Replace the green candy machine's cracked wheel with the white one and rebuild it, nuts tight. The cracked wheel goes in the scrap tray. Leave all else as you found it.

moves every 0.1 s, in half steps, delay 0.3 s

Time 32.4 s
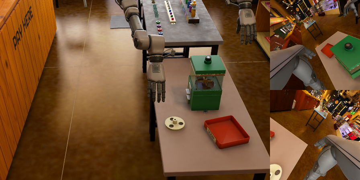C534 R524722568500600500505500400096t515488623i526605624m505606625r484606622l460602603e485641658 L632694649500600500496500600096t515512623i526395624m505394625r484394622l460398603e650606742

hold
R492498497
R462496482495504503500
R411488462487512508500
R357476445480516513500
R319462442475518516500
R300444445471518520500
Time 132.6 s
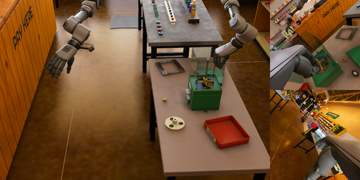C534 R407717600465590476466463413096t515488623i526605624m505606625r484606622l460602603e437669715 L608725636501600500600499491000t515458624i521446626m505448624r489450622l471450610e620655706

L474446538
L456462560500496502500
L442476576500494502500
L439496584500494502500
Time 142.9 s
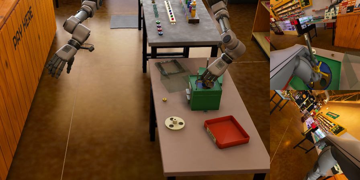C534 R407717600464590476466463413096t515488623i526605624m505606625r484606622l460602603e437669715 L590747634470591527567500574029t515475624i522431625m505431625r489460566l473463559e606666705

Lt500496500i500505500m500505500
Lt500496500i500505500m500505500
Lt500501500i500505500m500500499
L500502500t500496499i500501500m500502499
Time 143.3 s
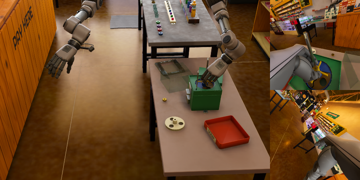C534 R407717600465590476466463413096t515488623i526605624m505606625r484606622l460602603e437669715 L590748634470591527567500574019t515470624i522436625m505437625r489460566l473463559e606666705

Lt501488497i500503499m500505498r500499498l500499499
Lt501483494i500506497m500508497r500500497l500500497
Lt501485495r500500497
Lt501485495i499508497m500509496r500500497l500500498
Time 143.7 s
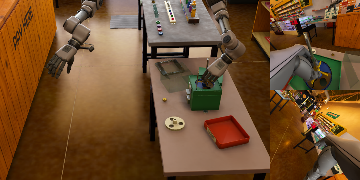C534 R407717600465590476466463413096t515488623i526605624m505606625r484606622l460602603e437669715 L590748634470591527567500574016t515470625i522439626m505439625r489460566l473463559e606666705

L500498500r500500497l500500498
L500490500r500500497l500500498
L500476498t501484495r500500497l500500498
L502454498i499508498r500499497l500499498
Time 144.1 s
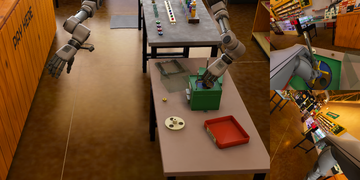C534 R407717600465590476466463413096t515488623i526605624m505606625r484606622l460602603e437669715 L590748634470591527567500574013t516467624i522439625m505440625r489460563l473463556e606666705

L502432500l500499498
L500416500t501483495r500499498l500499498
L500408500
L500406500
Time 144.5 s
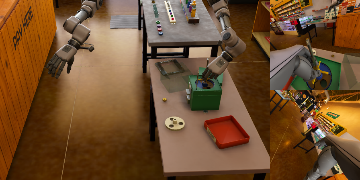C534 R407717600465590476466463413096t515488623i526605624m505606625r484606622l460602603e437669715 L590742634470591527567500574013t516467624i522439625m505440625r489460559l473462554e609665708

L500410500i499509497r500499499l500499499
L500420500
L502434502
L511458518502504500500
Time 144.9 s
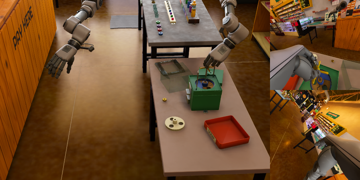C534 R407717600465590476466463413096t515488623i526605624m505606625r484606622l460602603e437669715 L590723634470592527567500574013t516467624i522439625m505440625r488459557l473461552e621657715

L527486537502508500500
L539508559500512502500
L549520574500518502500
L554530583500524500500
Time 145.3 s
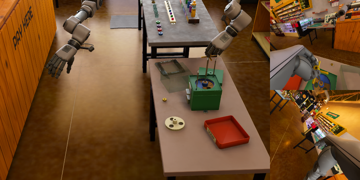C534 R407717600465590476466463413096t515488623i526605624m505606625r484606622l460602603e437669715 L592709636471592528569499573012t516467624i522439625m505440625r488458556l472460551e634642717

L552534585500526500500
L545536586502528500500
L543540588502530500500
L537540585500532500500
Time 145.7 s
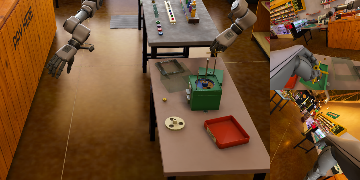C534 R408717600465590476466463413096t515488623i526605624m505606625r484606622l460602603e437669715 L602713650474592531577500564012t516467624i522439625m505440625r488458556l472460551e641632720

L535544588500534500500
L531546588502534500500
L525548589502536500500
L522548590500536498500
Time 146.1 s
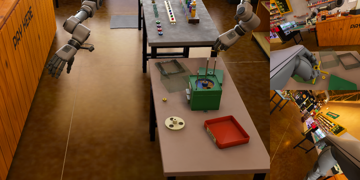C534 R407717600465590476466463413096t515488623i526605624m505606625r484606622l460602603e437669715 L612722672483592536591500542012t516467624i522439625m505440625r488458556l472460551e642629725

L518550590500536498500
L514554591500536500500
L509554588500536500500
L507556586502536498500
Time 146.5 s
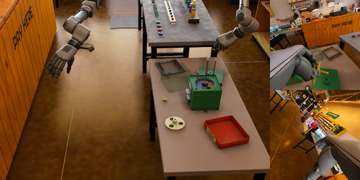C534 R407717600465590476466463413096t515488623i526605624m505606625r484606622l460602603e437669715 L618731689492592539598500520012t516467624i522439625m505440625r488458556l472460551e641633730

L505558586502534498500t500484495m500509497r500499500l500499500
L499562583500532498500
L499564583500530498500
L496570578500528500500
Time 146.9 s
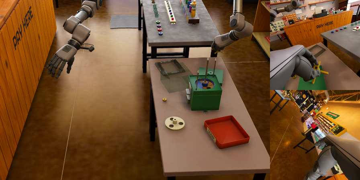C534 R407717600465590476466463413096t515488623i526605624m505606625r484606622l460602603e437669715 L621745711504591541599500490012t516467624i522439625m505440625r488458556l472460551e632646742

L495574572500526500500
L494580562498524498500
L496586554498522498500
L497580532500516498500
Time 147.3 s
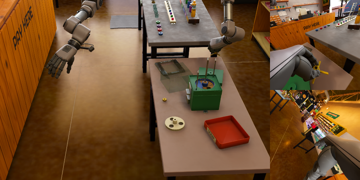C534 R407717600465590476466463413096t515488623i526605624m505606625r484606622l460602603e437669715 L621758728511591539596501470013t515467624i522439625m505440626r488457556l472460551e623655748

L498566512500510498500
L498546500
L500528498
L502512498
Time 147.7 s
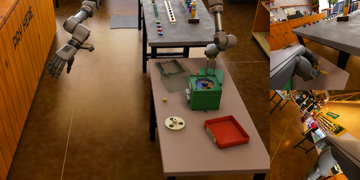C534 R407717601464590476466463413096t515488623i526605624m505606625r484606622l460602603e437669715 L621775739517591537590501456013t515467624i522439625m505440626r488457556l472460551e608667746

L500504498
hold
hold
Lt501487496i500507498m500507497
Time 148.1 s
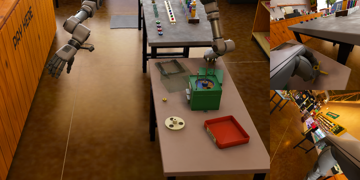C534 R407717600465590476466463413096t515488623i526605624m505606625r484606622l460602603e437669715 L621782739518591536589500454013t515467624i522440625m505440626r488457556l472460551e602672737

L500500500t500496499i500502499m500502499
Lt500501500i500499500m500499500
hold
Li500499500m500499500
Lt500501500i500499500m500499500
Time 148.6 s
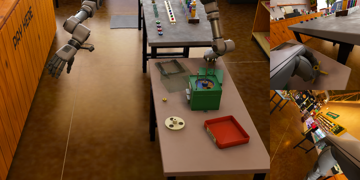C534 R407717600465590476466463413096t515488623i526605624m505606625r484606622l460602603e437669715 L621782739519591536589500454014t515469625i522439625m505439626r488457556l472460551e602672737

Lt500503500i500497500m500497500
Lt500507500i501493500m500492500r500501503l500501502
Lt500508500i501491500m500490500r500501505l501502505
Lt500507500i501493500r500501505l501502506
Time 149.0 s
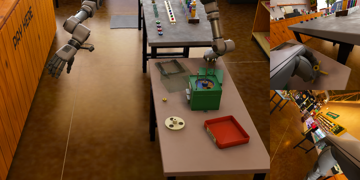C534 R407717600465590476466463413096t515488623i526605624m505606625r484606622l460602603e437669715 L621782739519591536589500454018t515470625i522437625m505438626r488457556l472460551e602672737

Lr500501505l500501505
Lr500501504l500501503
L500496500r500502504l500500502
L500486500m500500499
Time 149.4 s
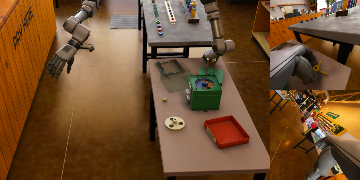C534 R407717600465590476466463413096t515488623i526605624m505606625r484606622l460602603e437669715 L621782739519591536589500454036t515478625i523428625m505428626r488458561l473462556e602672737

L502470500l500500501
L505444497500498500500
L506424489500494500500t500501500i500498500m500499500
L515420468500488500500t500504500i500495500m500495500
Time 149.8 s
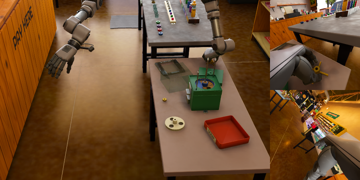C534 R407717600465590476466463413096t515488623i526605624m505606625r484606622l460602603e437669715 L621779739519591536589500454037t515480625i523427625m505427625r489460566l473462559e605670743

L527424443500482502500
L536432423500478502500t500503500
L540440413500474502500i500499500
L536450408500472500500
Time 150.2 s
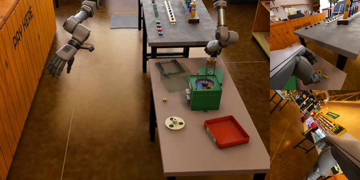C534 R407717601465590476466463413096t515488623i526605624m505606625r484606622l460602603e437669715 L623764735517591537591499460042t515482625i523424625m505424625r489460566l473462559e616661751

L535454406500470500500
L531460406500470500500
L527464403500468500500
L520466400500466500500
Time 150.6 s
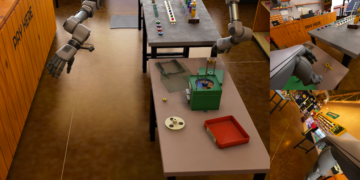C534 R407717600465590476466463413096t515488623i526605624m505606625r484606622l460602603e437669715 L630752716510591540598499478046t514484625i523422625m505422625r489460566l473462559e628652741

L514466399500466500500
L505470400500466500500
L497474398500466500500
L485476399498466500500
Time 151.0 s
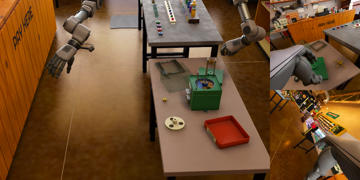C534 R407717600464590476466463413096t515488623i526605624m505606625r484606622l460602603e437669715 L635744694499591541600500503046t514484625i523422625m505422625r489460566l473462559e630649727

L477478399498466500500
L468480404500466500500
L458484406500466500500
L447486409500468500500
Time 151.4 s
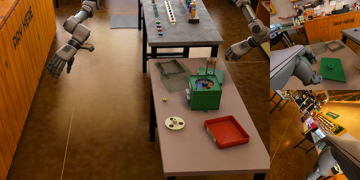C534 R407717600464590476466463413096t515488623i526605624m505606625r484606622l460602603e437669715 L632737669487591539595500532046t514484625i523422625m505422625r489460566l473462559e627650712

L440490414498470500500
L433496421498472500500
L428500428498472500500
L422506431498474500500
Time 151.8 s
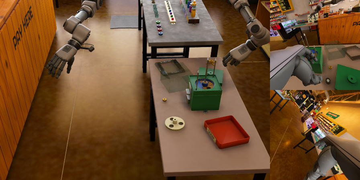C534 R407717600464590476466463413096t515488623i526605624m505606625r484606622l460602603e437669715 L623734651479591536586500551046t514484625i523422625m505422625r489460566l473462559e624651707

L419512437500476500500
L422526452500480500500
L432540471498486500500
L450552496498492500500
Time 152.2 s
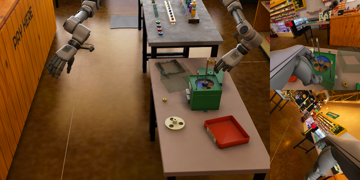C534 R407717600464590476466463413096t515488623i526605624m505606625r484606622l460602603e437669715 L606735636473591530574500567046t514484625i523422625m505422625r489460566l473462559e618656705

L467558515
L479552519
L486542514t501498500i500502500m500501500
L493530505t501494500i500505500m500505500
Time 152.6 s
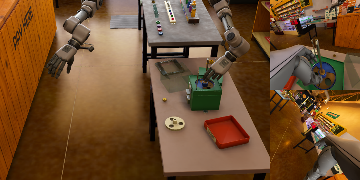C534 R407717600464590476466463413096t515488623i526605624m505606625r484606622l460602603e437669715 L593744631470591528567500574046t514484625i523422625m505422625r489460566l473462559e608663703

L498522502
L500510500t500495500i500505500m500505500
Lt500495500i500505500m500504500
Lt500495500i500505500m500504500
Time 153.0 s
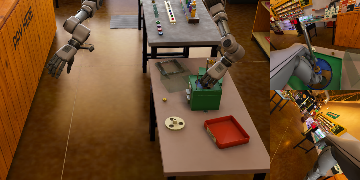C534 R407717600464590476466463413096t515488623i526605624m505606625r484606622l460602603e437669715 L590752634470591527567500574039t515480625i523426625m505425625r489460566l473462559e603666702

Lt500495500i499505500m500504500
Lt500495500i499505500m500504500
Lt500500499i500501499m500505500
Lt500493498i500503499m500502499
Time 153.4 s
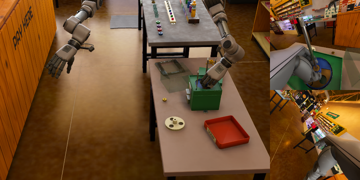C534 R407717600465590476466463413096t515488623i526605624m505606625r484606622l460602603e437669715 L590753634470591527567500574028t515474625i522432626m505431625r489460566l473462559e602666701

Lt501485496i500506498m500504498r500500498l500500498
Lr500500497
Lt501487497r500500497l500500497
Lr500500497
Lm500505498r500500497l500500498
L500498500t502488497r500500497l500500498
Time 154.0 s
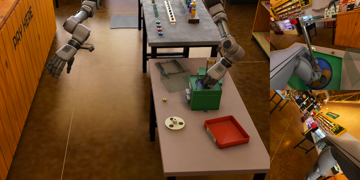C534 R407717600465590476466463413096t515488623i526605624m505606625r484606622l460602603e437669715 L590753634470591527567500574025t515473624i522433625m505432625r489460564l473462558e602666701

L502488500
L502474500r500499497l500499498
L502450500
L500426500r500499498l500499498
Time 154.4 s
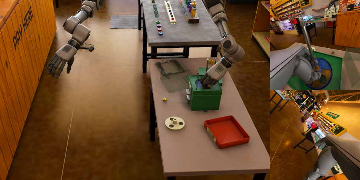C534 R407717600465590476466463413096t515488623i526605624m505606625r484606622l460602603e437669715 L590753634470591527567500574025t515473624i522433625m505432625r489460560l473462555e602666701

L500412500t501487497i499507499r500499499l500499498
L500402500t501486496i499508498m500506498r500499499
L500398500t502484496i499509498m500507498r500499499l500499499
L500402500t502483495m500508497r500499499
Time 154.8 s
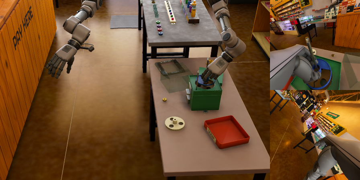C534 R407717600465590476466463413096t515488623i526605624m505606625r484606622l460602603e437669715 L591743634471592527567500574025t515473624i522433625m505432625r488459557l473461553e609665708

L498404500r500499499
L499410504
L501430520500504502500
L499456544500510502500
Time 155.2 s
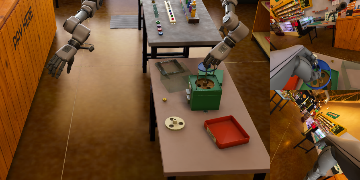C534 R407717600465590476466463413096t515488623i526605624m505606625r484606622l460602603e437669715 L590718634471592527567500574024t515472624i522434625m505432625r488458556l472460551e626652716

L499484575502516502500
L497506597502522500500
L498522605500526500500
L498532605500528502500
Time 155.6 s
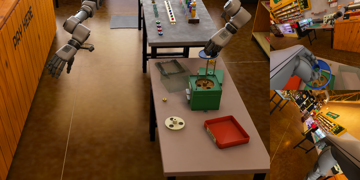C534 R407717600465590476466463413096t515488623i526605624m505606625r484606622l460602603e437669715 L590706638472592528570500572024t515471624i522433625m505432625r488457555l472460551e636640718

L498540605502532502500
L499542601502534500500
L497546601500536500500
L497550597500536500500t501485496
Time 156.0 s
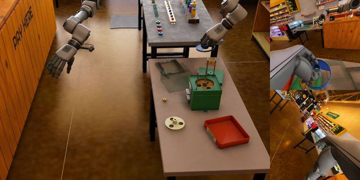C534 R407717600465590476466463413096t515488623i526605624m505606625r484606622l460602603e437669715 L590709661477592533582500557024t515471624i522433625m505432625r488457555l472460551e645622721

L497554597502538500500
L495556596502538500500
L496560592500538498500
L498564591500538498500
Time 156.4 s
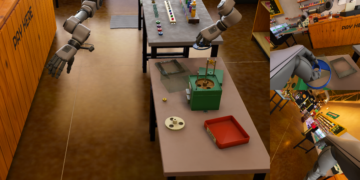C534 R407717600465590476466463413096t515488623i526605624m505606625r484606622l460602603e437669715 L590720683486592538594500534024t515472624i522433625m505432625r488457555l472460551e644626729

L496566588500538500500
L497570587500538500500
L498576581500536498500
L499578575500534498500
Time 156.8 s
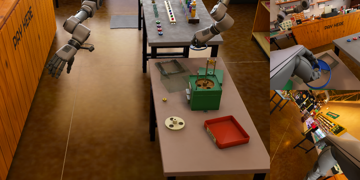C534 R407717600465590476466463413096t515488623i526605624m505606625r484606622l460602603e437669715 L590733704497591540600500506024t515472624i522434625m505432625r488457555l472460551e635642745

L497586572500532498500
L496588564500530498500
L497598556500528498500
L498598542500524498500
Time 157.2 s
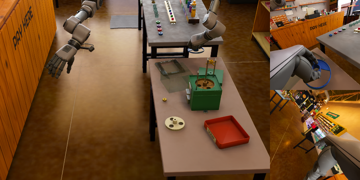C534 R407717600465590476466463413096t515488623i526605624m505606625r484606622l460602603e437669715 L590749722508592539598500479024t515472624i522434625m505432625r488457555l472460551e617657758

L498590524500518498500
L498576510498512498500
L500552502498506498500
L500530500
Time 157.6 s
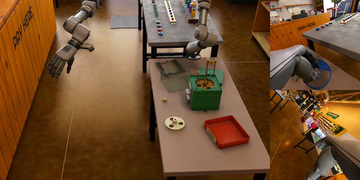C534 R407717600464590476466463413096t515488623i526605624m505606625r484606622l460602603e437669715 L589770735516591538592500460024t515472624i522434625m505432625r488457555l472460551e597669758

L500514500
hold
hold
L500500498t502488497i500506498m500506498
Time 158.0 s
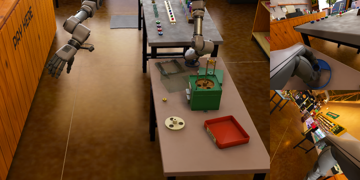C534 R407717600464590476466463413096t515488623i526605624m505606625r484606622l460602603e437669715 L589782736519591537589500455024t515472624i522434625m505432625r488457555l472460551e589675751

Lt501496499i500502499m500502499
Lt500501500i500499500m500499500
L502500500
Li500499500m500499500
Lt500501500i500499500m500499500
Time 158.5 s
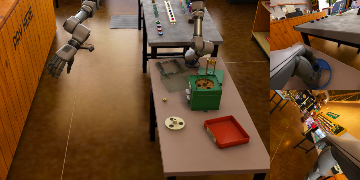C534 R407717600465590476466463413096t515488623i526605624m505606625r484606622l460602603e437669715 L589782736519591536589500455026t515474624i522433625m505432625r488457555l472460551e589675750

Lt500503500i500497500m500497500
Lt500508499i501492500m500493500r500501503l500501502
Lt500509500i501490500m500491500r500501505l500501504
Li501494500r500501505l500501504
Lm500498500r500501506l500501505
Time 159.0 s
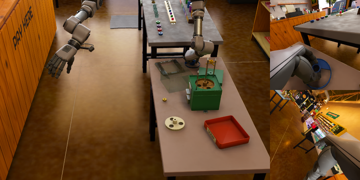C534 R407717600465590476466463413096t515488623i526605624m505606625r484606622l460602603e437669715 L589782736519591536589500455030t514476625i522431625m505430625r488457555l472460551e589675750

L500496500r500501505l500501504
L500482500r500501504l500501503
L500462500
L502436500500498500500
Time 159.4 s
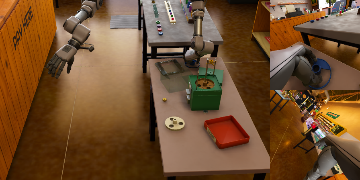C534 R407717600465590476466463413096t515488623i526605624m505606625r484606622l460602603e437669715 L589782736519591536589499455047t514484625i523422625m505421625r489459562l473462556e589675750

L505414495500494500500t501497500i500502500m500502500r500500501
L510400487500488500500t501495500i500504500m500504500
L514396478500482502500t500499500i500501500m500501500
L520398465502478502500t500494499i500502500m500502500r500500499
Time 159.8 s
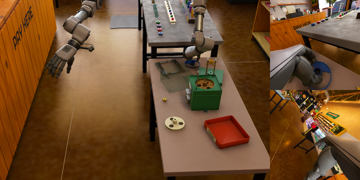C534 R407717600465590476466463413096t515488623i526605624m505606625r484606622l460602603e437669715 L589774736519591536589499455047t514485625i523422625m505422625r489460565l473462559e593672757

L525402453502478502500t500498500r500501500
L529410444502476500500t500496500i500502500r500500499
L530418436502474500500t500501500i500499500m500499500r500500501
L534422426500470502500i500500501m500501500
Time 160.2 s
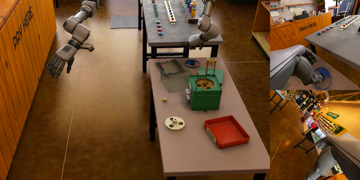C534 R407717600465590476466463413096t515488623i526605624m505606625r484606622l460602603e437669715 L593749730514592538595499468039t515479624i523425625m505425625r489460566l473462559e620653761

L537430421500470502500i500501500
L538436413500468502500i500501500
L535444406500468502500
L533452402500468500500
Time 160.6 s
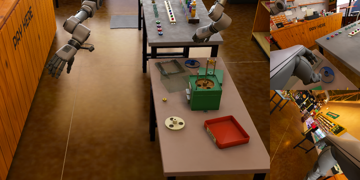C534 R407717600465590476466463413096t515488623i526605624m505606625r484606622l460602603e437669715 L598734718507591540599499484039t515479624i523425625m505425625r489460566l473462559e637636748

L532458400500468500500
L528464397500468500500
L524470398500468500500
L518478398500468500500
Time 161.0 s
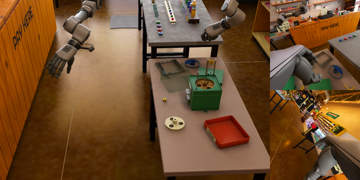C534 R407717600465590476466463413096t515488623i526605624m505606625r484606622l460602603e437669715 L605721699498591541600500507038t515480624i523427625m505427625r489460567l473462559e647614723

L513486393500468500500
L505494391498468500500
L498502394498470500500
L492512392500472500500
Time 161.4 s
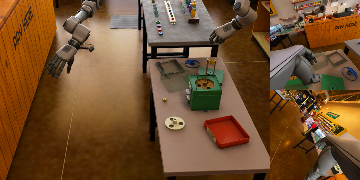C534 R408717600465590476466463413096t515488623i526605624m505606625r484606622l460602603e437669715 L610714673487591539594499533038t515480624i523427625m505427625r489460567l473462559e645620720

L484524396500474500500
L475536401498474500500
L469548412498476498500
L463566427498478498500
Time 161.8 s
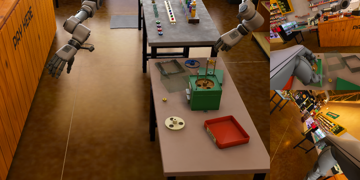C534 R408717600464590476466463413096t515488623i526605624m505606625r484606622l460602603e437669715 L610714652479591535586500551038t515480624i523427625m505427625r489460567l473462559e638636718

L456582447498478498500
L455592477498482498500
L462594500498486498500
L467586517
